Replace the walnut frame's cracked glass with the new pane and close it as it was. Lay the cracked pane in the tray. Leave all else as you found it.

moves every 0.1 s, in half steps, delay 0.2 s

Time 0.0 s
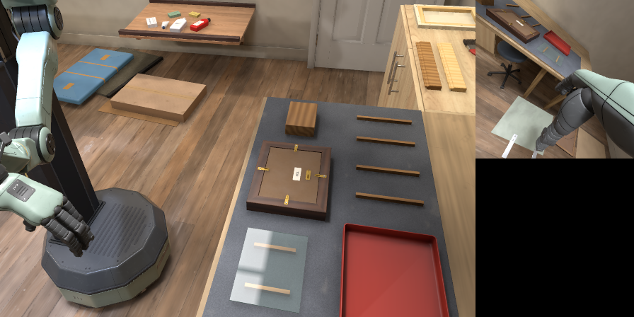C543 R398673383500600500597500474115t519487648i527625649m505626650r484626645e358671452

hold
R500496500
R500488500e500488500
R499476502e499476502
R499466502e499466502
R499456502e500458500
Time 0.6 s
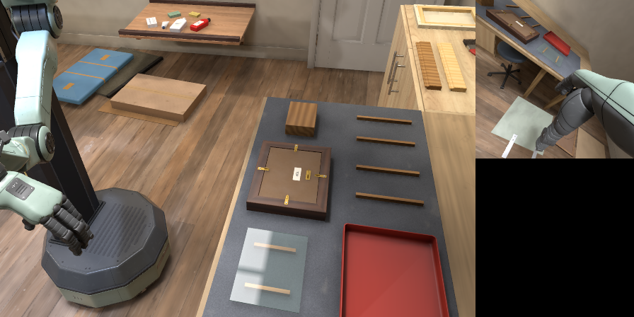C543 R398670383500600500597500474115t519487648i527625649m505626650r484626645e358668452

R500448500e502452496
R500450500e502454496
R500460500e500460500
R500458500e500458500
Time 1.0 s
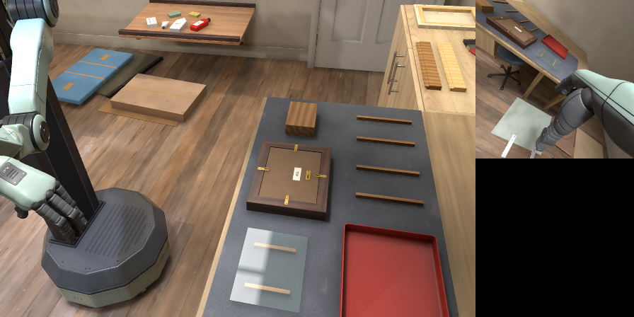C543 R397660383500600500597500474115t519487648i527625649m505626650r484626645e358658451

R500456500e500458500
R500460500e500460500
R502462501e500462500
R502464501e500464500
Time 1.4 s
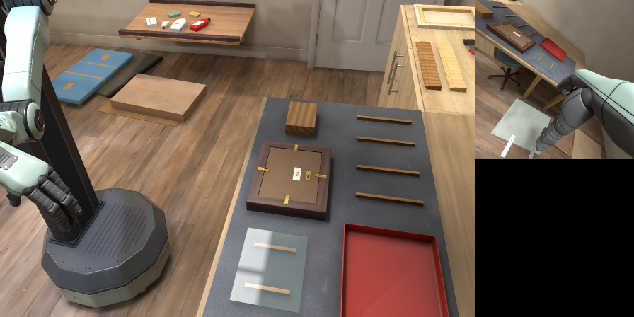C543 R397651383500600500597500474115t519487648i527625649m505626650r484626645e358649451

R500462500e500462500
R500460500e500460500
R499460502e500462500
R499464502e499464502
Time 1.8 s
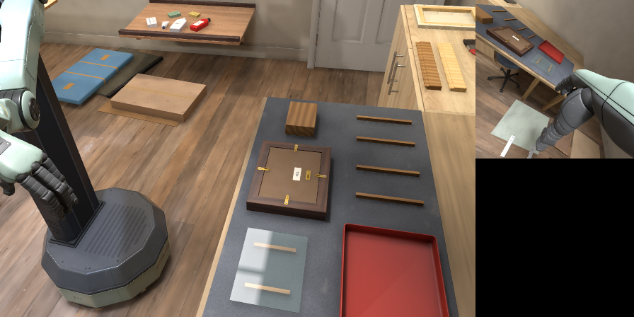C543 R398642383500600500597500474115t519487648i527625649m505626650r484626645e358640451

R500460500e500460500
R500460500e500460500
R500462500e500462500
R500468500e499466502
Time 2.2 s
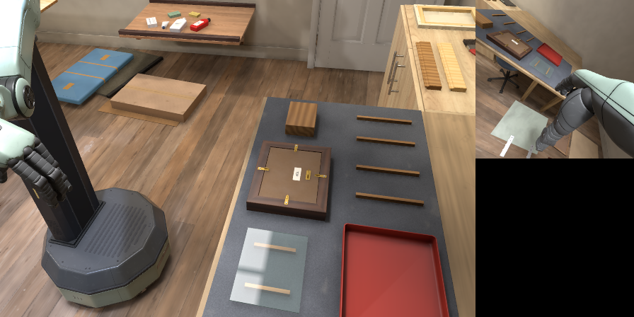C543 R397633383500600500597500474115t519487648i527625649m505626650r484626645e358631451

R500478500e500474504
hold
hold
hold
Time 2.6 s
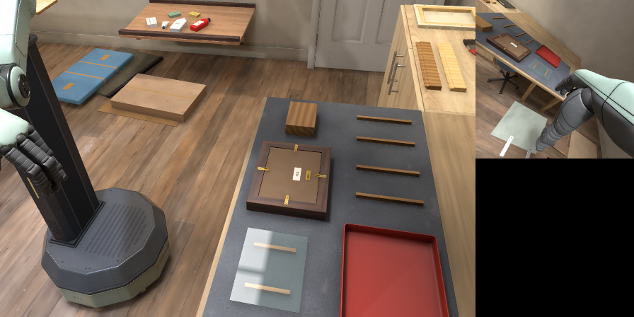C543 R397629383500600500597500474115t519487648i527625649m505626650r484626645e358626452

hold
hold
hold
B504500499
B511500498
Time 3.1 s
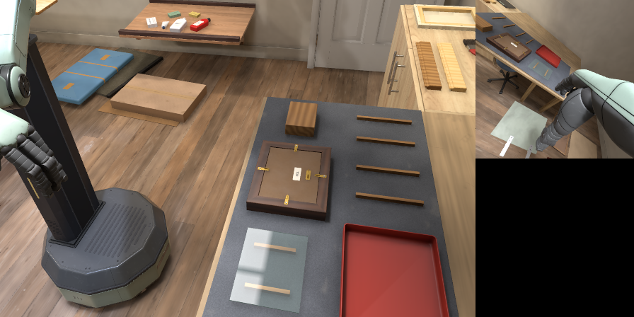C543 R397629383500600500597500474115t519487648i527625649m505626650r484626645e358626452

B519500497
B526500495
B534500493
B541500492
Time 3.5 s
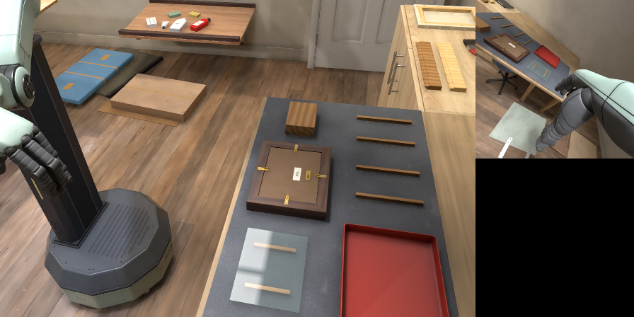C543 R403629381500600500596500473115t519487648i527625649m505626650r484626645e365626450

B546500491
B551499490
B556499489
B559499490
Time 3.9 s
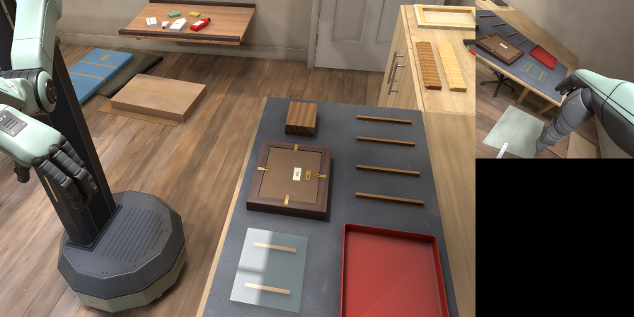C543 R418629373500600500596500470115t519487648i527625649m505626650r484626645e381626443

B560499490
B561499490
B561500490
B560500490
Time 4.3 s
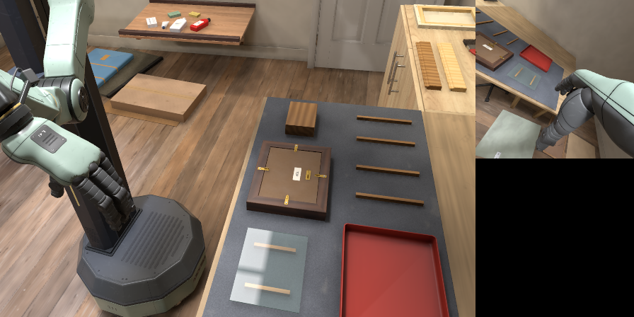C543 R440629361500600500594500467115t519487648i527625649m505626650r484626645e403626434

B558499488
B555499489
B550500492
B545500493
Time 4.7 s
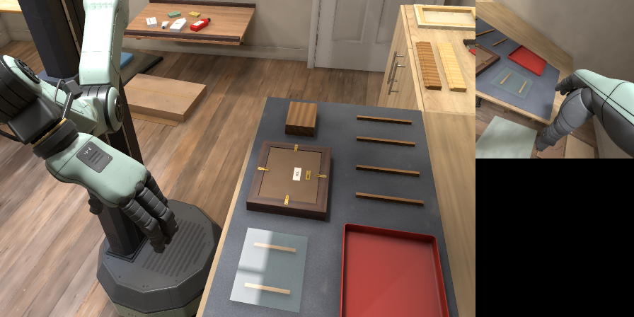C543 R457629352500600500593500464115t519487648i527625649m505626650r484626645e424626424

B539500492
B532500493
B524500495
B517500497
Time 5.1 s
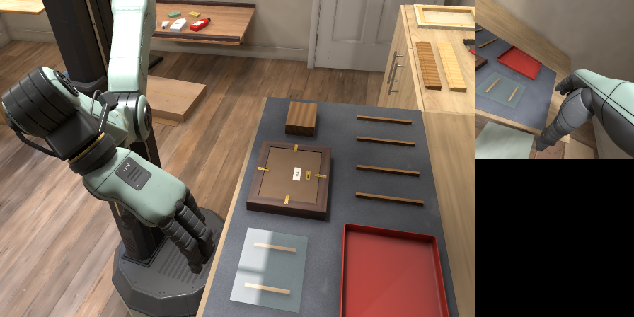C543 R470629345500600500593500462115t519487648i527625649m505626650r484626645e439626418

B509500499
hold
hold
R509506519
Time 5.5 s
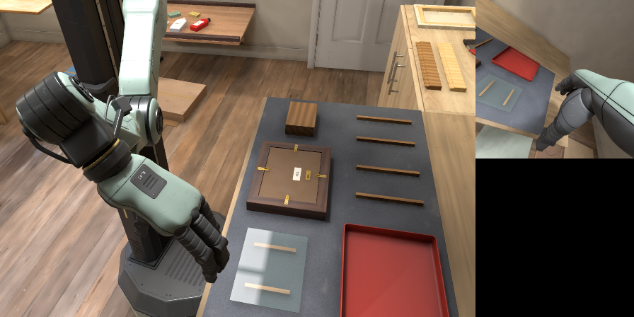C543 R473629342500600500592500462115t519487648i527625649m505626650r484626645e443626416

R522516529499498497500
R522514520
hold
hold
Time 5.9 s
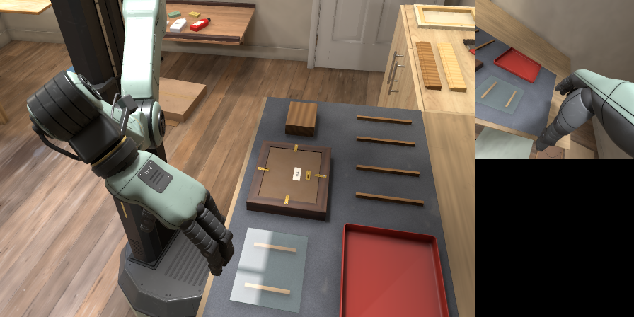C543 R476631347501600499593499462115t519487648i527625649m505626650r484626645e444631418

hold
hold
hold
R502500501
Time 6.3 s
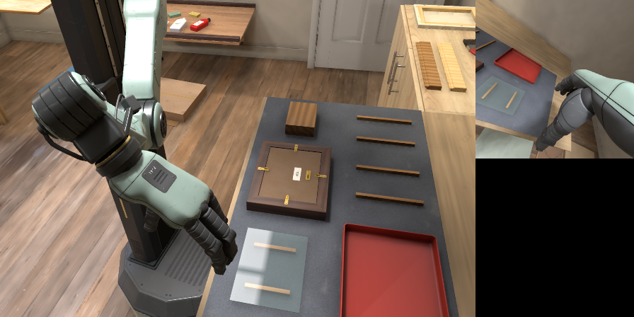C543 R476631347501600500593499462115t519487648i527625649m505626650r484626645e444630418

hold
R505506509
R517518527497500497500
R531530548497498492500
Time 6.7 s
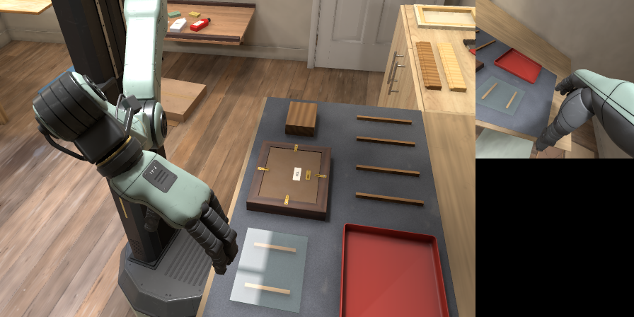C543 R476632347501600500593499462115t519487648i527625649m505626650r484626645e444631419

R541542566498496490500
R548548575498496490500
R551548579496496489500
R553546580497496488500
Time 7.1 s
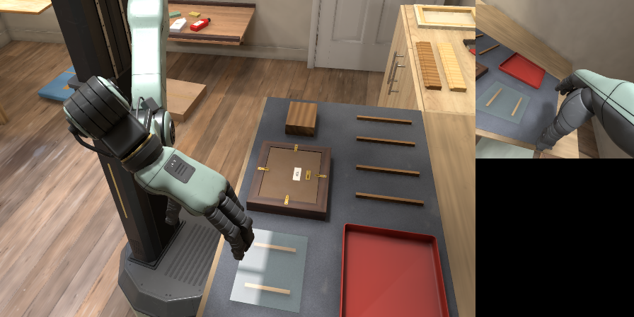C543 R485640360508600497593492464115t519487648i527625649m505626650r484626645e447646429

R552546581498496488500
R552544581500496491500
R554542580500496496500
R556540581500494500500
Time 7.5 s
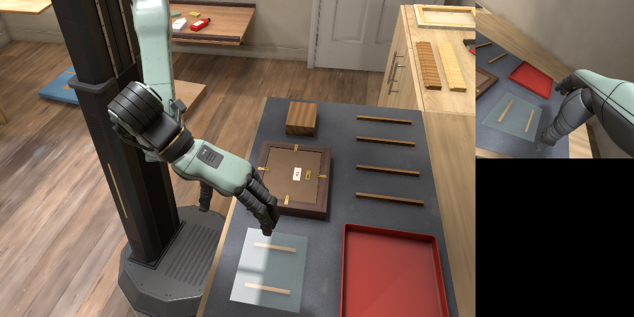C543 R497650378516599494593483467115t519487648i527625649m505626650r484626645e451661445

R558536582502494501500
R556534583502496501500
R556532583502496501500
R557532584502496501500
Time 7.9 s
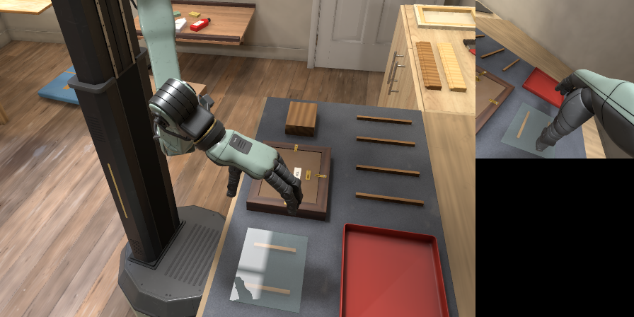C543 R510658396515599494594484470115t519487648i527625649m505626650r484626645e455670460

R557532584502496501500
R557532584502494501500
R557530584
R556530583502496501500
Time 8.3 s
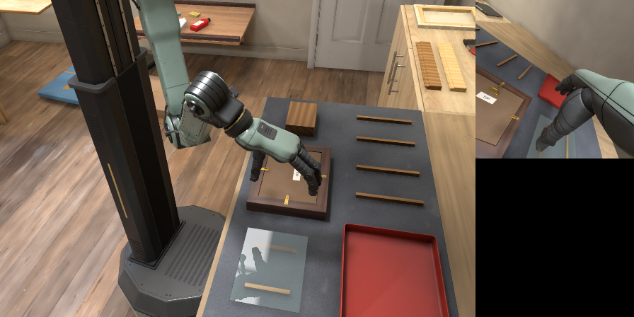C543 R523666415514599495595485473115t519487648i527625649m505626650r484626645e458675474

R556530583500494500500
R556532583500494500500
R556532583
R549526574503496499500
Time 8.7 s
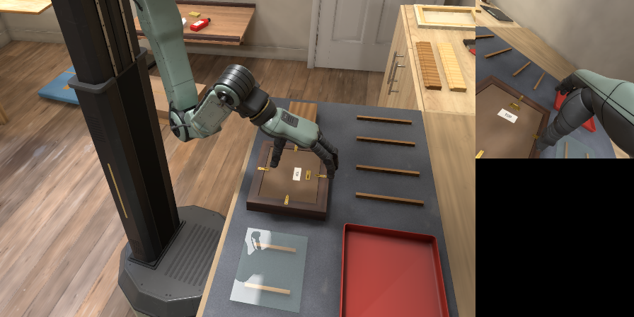C543 R535673434513599496596486477115t519487648i527625649m505626650r484626645e458679487

R539520556
R524514535500498500500
R509506515
hold
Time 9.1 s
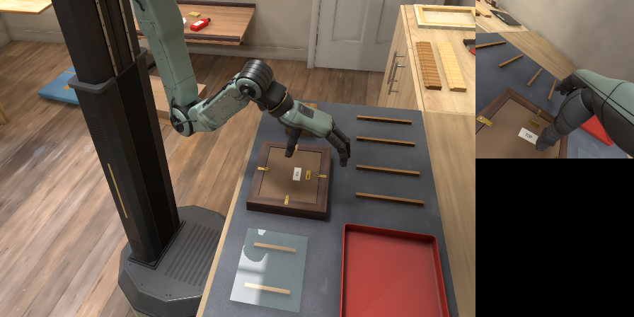C543 R544677447513599496597487478115t519487648i527625649m505626650r484626645e457680494

hold
hold
hold
hold
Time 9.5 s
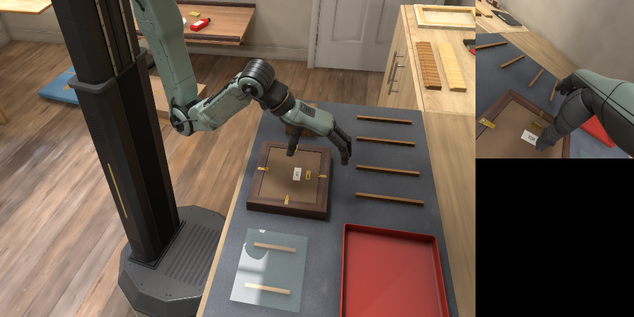C543 R544677447513599497597486479115t519487648i527625649m505626650r484626645e457680494

hold
R503500499
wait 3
R518510499501500498500
R538522499500500496500
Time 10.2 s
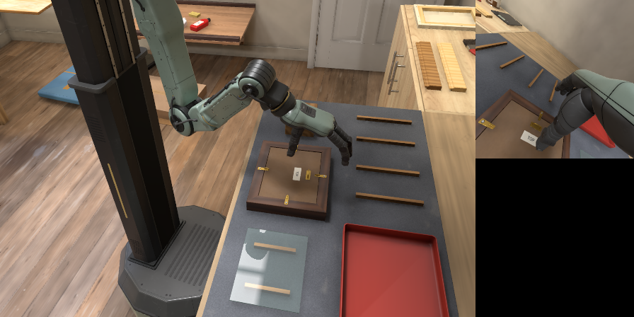C543 R545677447513599497597486479115t519487648i527625649m505626650r484626645e457680494

R557532499498500495500
R568540499499500493500
R565538500499500493500
R555532500499500493500
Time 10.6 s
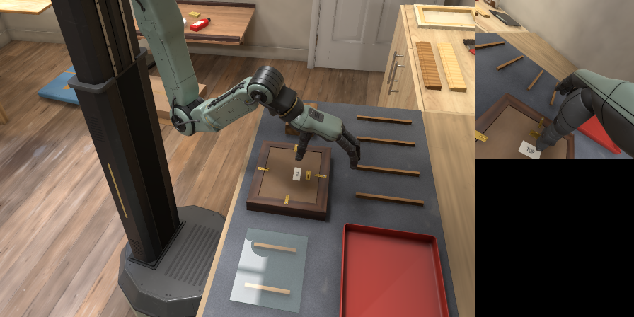C543 R554683446516599496596484479115t519487648i527625649m505626650r484626645e459680494

R533528499498500495500
R512524497
R495514491499500497500
R486504483
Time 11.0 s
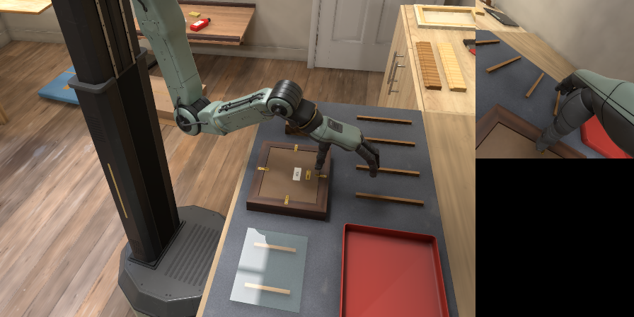C543 R564691446519598496596480479115t519487648i527625649m505626650r484626645e461679494

R487500475
R494500469
R505500469
R512500472t498500500
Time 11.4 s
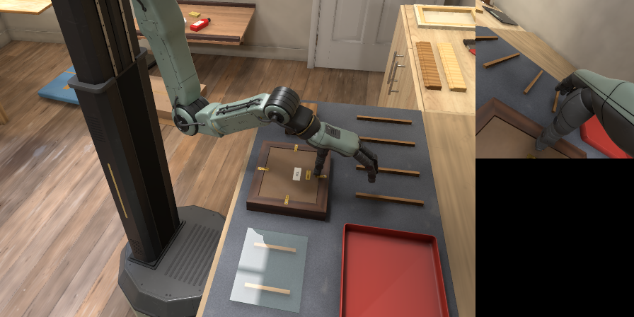C543 R562691442520598496596479479115t521487648i527625649m505626650r484626645e460679493

R518500479
R517498486
R507490490
R490484487t498504501
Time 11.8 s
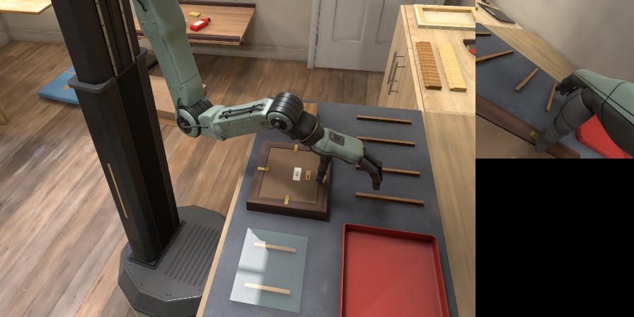C543 R565691436520598496596480479115t520483646i527625649m505626650r484626645e464678489

R472490479t499504501
R456498470t500501500
R444500463
R440500458t501499500
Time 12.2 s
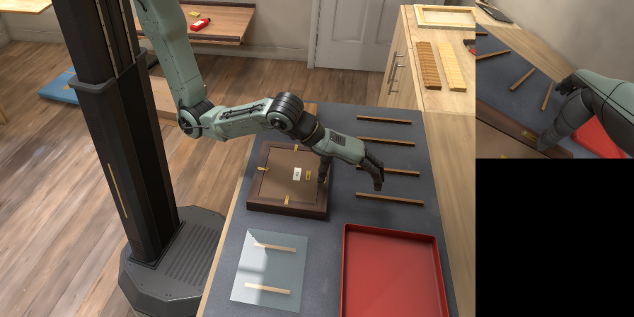C543 R561689433520598496596480479115t519488648i527625649m505626650r484626645e462678488

R441502459
R449504462
R466510477
R482512490
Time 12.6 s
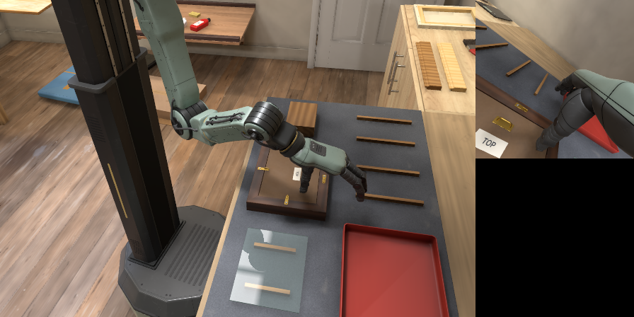C543 R548689424521598495596479479115t519487647i527625649m505626650r484626645e458679487

R485510504
R481504514
R475500513
R471498507
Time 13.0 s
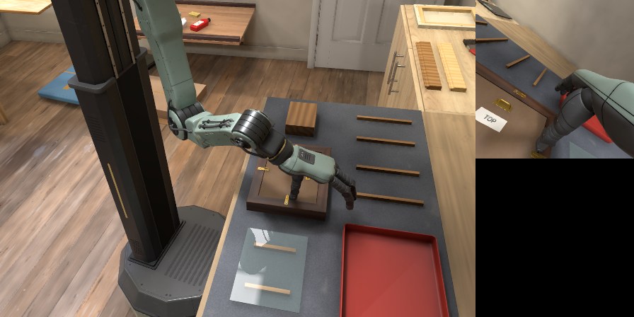C543 R543691423520598496596479479115t519487648i527625649m505626650r484626645e455680489

R471500496
R472500488t499497499
R479500482
R486500481
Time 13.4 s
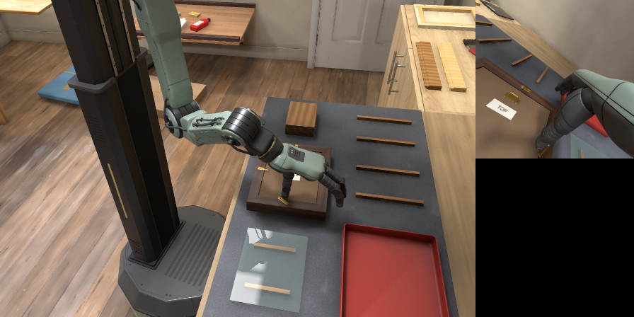C543 R537691423520598495596479479115t521488648i527625649m505626650r484626645e453680491

R492500488
Rt496498499
hold
Rt494498499
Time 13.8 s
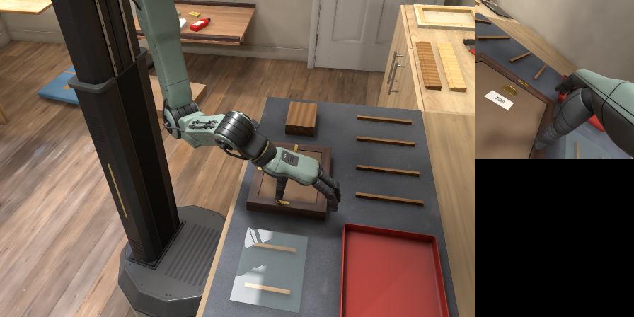C543 R535691420520598496595479479115t523488648i527625649m505626650r484626645e453680490

Rt493498499
hold
Rt492497499
Rt493498499
R500500500
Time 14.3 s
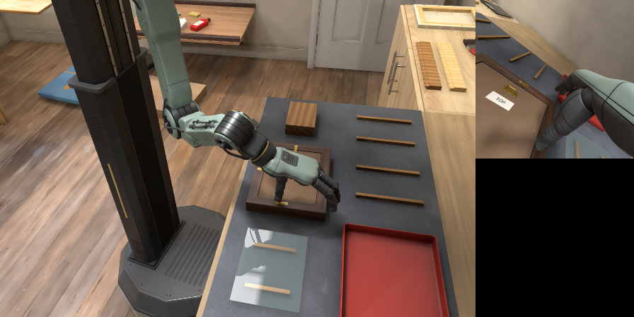C543 R535691420520598496595480478115t520487647i527625649m505626650r484626645e453680490

R496490514
R489482535
R480488566t499500500
R474496589t504501501
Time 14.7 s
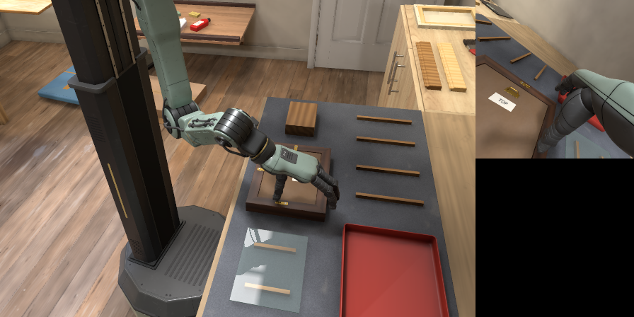C543 R533689426520598495595479479115t515486647i527625649m505626650r484626645e452680492

R474500591
R477502577
R487510551t501500500
R495518526t501500500
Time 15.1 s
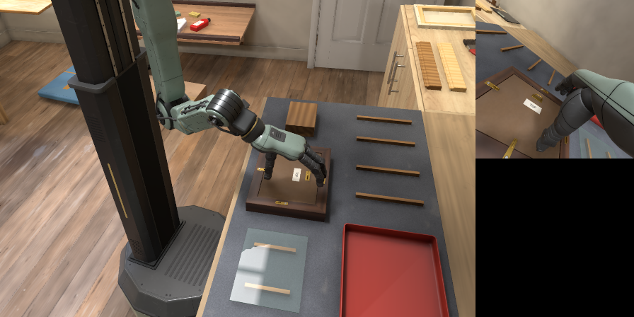C543 R528689443520598495596479479115t519487647i527625649m505626650r484626645e443682507

R506514520502500501500
R515504522
R513500525
R505500528
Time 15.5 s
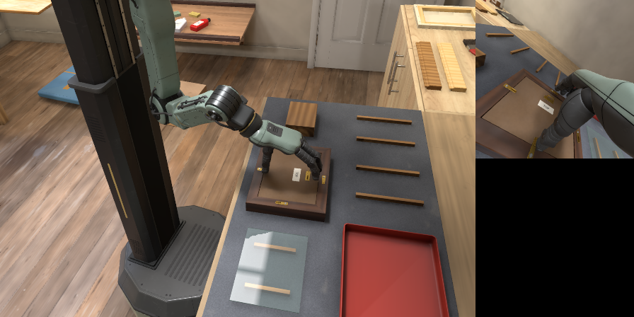C543 R529691448520598495596480479115t518487647i527625649m505626650r484626645e439682511

R495500531
R488500528t503499500
R482500521
R483498514
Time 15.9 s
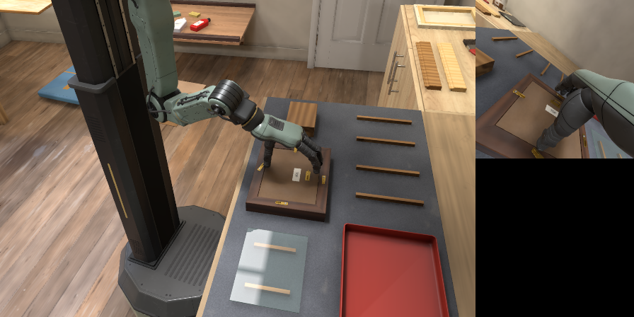C543 R528691454520598495596480479115t519488648i527625649m505626650r484626645e436681514

R495492511
R508486512t501494498
R526488520t500496499
R544496530t499499500
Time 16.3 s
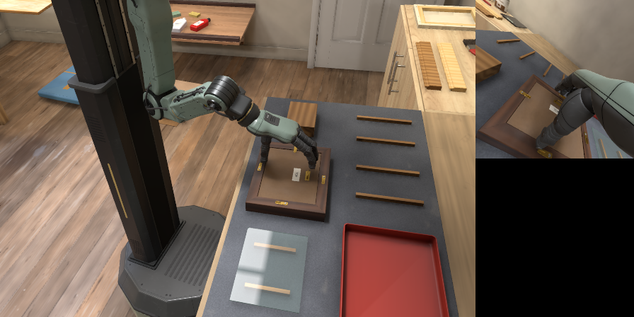C543 R527689457520598495596480479115t521487648i527625649m505626650r484626645e434681516

R556500537
R560500542
R559500541
R552504536
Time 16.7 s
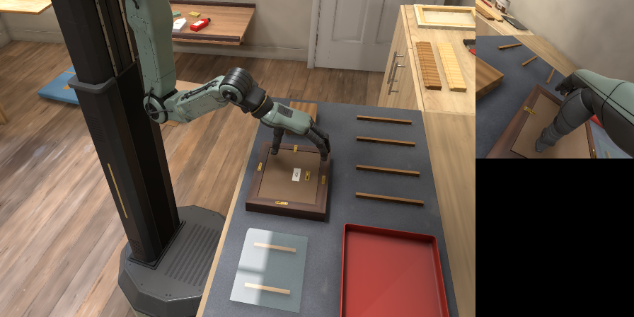C543 R539689465519598495596480479115t520486647i527625649m505626650r484626645e436682511

R535510526
R519512511
R515508496
R520502485
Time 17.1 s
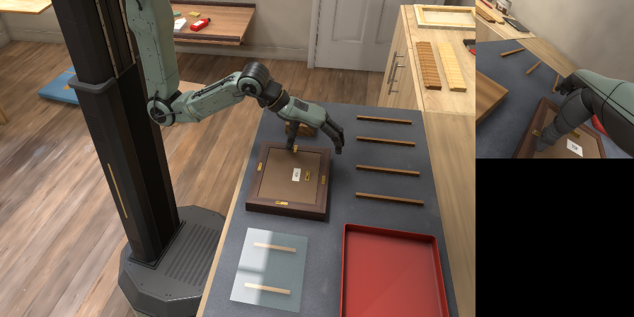C543 R547691471519598495596480479115t520486647i527625649m505626650r484626645e439682509

R525500487
R529500493t499502501
R529500504
R528500512
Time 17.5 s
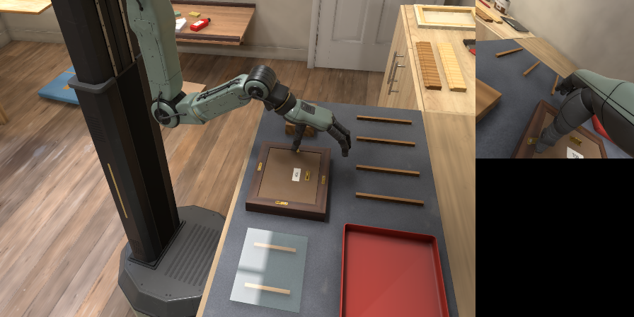C543 R552691468519598496596480479115t519485647i527625649m505626650r484626645e444682506

R521500518t501503501
R514498519
R507484514t503502501
R502470505t505502501
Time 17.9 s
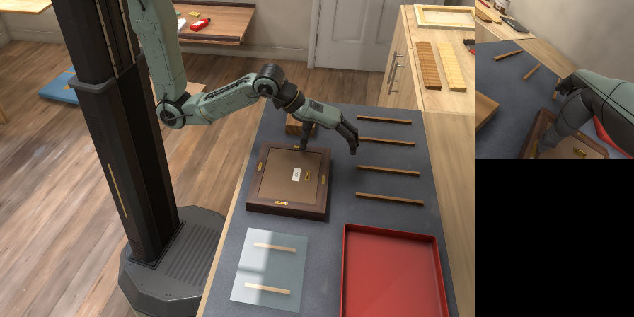C543 R557691471519598495596480479115t515487647i527625649m505626650r484626645e446682505

R500462500
R500464500t501499500
R500478500t500498500
hold
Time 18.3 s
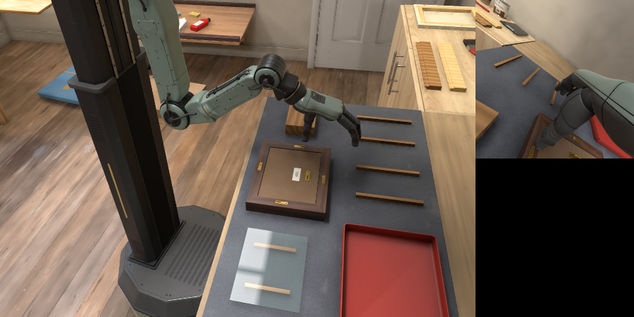C543 R557684472520598495596480479115t520488648i527625649m505626650r484626645e450682504

hold
hold
hold
Ri499500500m500492500r500498500
Ri496500499m500469494r500477500
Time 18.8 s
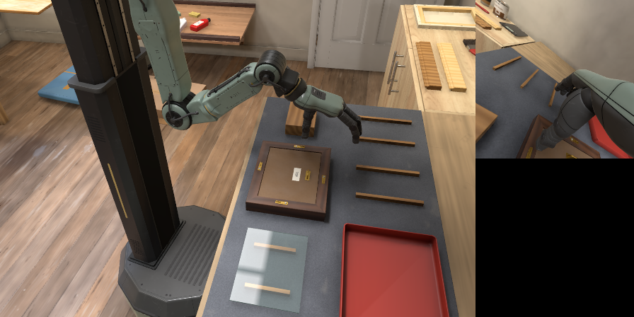C543 R557683472520598496596480479115t520487647i527625649m505626650r484626645e451682504

Ri494500499m501441472r501439484
Ri494501499m502440447r502429448
Rm502465454r502454439
Rr502487456
